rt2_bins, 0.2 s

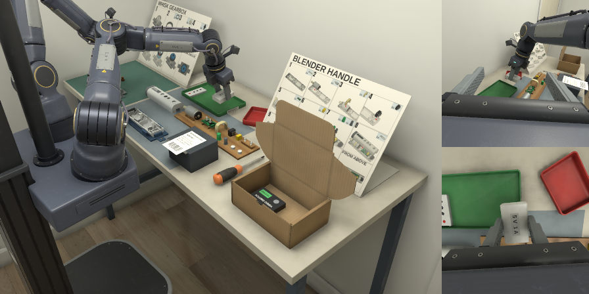R 591 -111 89, 29 7 -95, -3 -100 -9, 43. L 457 125 263, 47 -88 -7, -88 -47 -6, 110. Base. Camera -339 -1097 766, 56 61 -56, 72 -69 -3

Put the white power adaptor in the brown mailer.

0 106 103 143 146 117 147 178 128 128 128 128 128 128 0 128 128 128
